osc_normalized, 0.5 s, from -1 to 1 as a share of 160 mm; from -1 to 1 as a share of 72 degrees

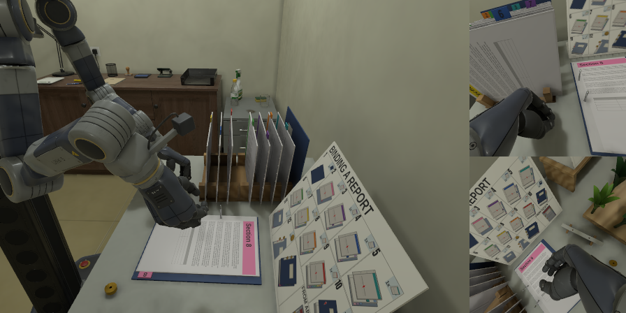R 398 -410 221, 47 68 -57, 19 -71 -68, 14, tips 15 33 124, 21 61 125, 4 61 125, -12 62 121, -27 64 109. L 381 -105 50, -7 -39 -92, -99 -6 10, 0, tips 15 -41 124, 21 -51 126, 4 -49 125, -12 -51 122, -28 -53 109. Base. Camera 339 -854 561, 26 84 -48, 96 -29 1

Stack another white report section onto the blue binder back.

[0.276, 0.322, 0.444, -0.154, -0.087, 0.205, 0.71, 0.000, 0.000, 0.000, 0.000, 0.000, 0.000, 0.000, 0.000, 0.000, 0.000, 0.000, 0.000, 0.000, 0.000, 0.000, 0.000, 0.000, 0.000, 0.000, 0.000, 0.000, 0.99, 0.000, 0.000, 0.000, 0.000, 0.000, 0.000, 0.000, 0.000, 0.000, 0.000, 0.000, 0.000, 0.000, 0.000, 0.000, 0.000, 0.000, 0.000]
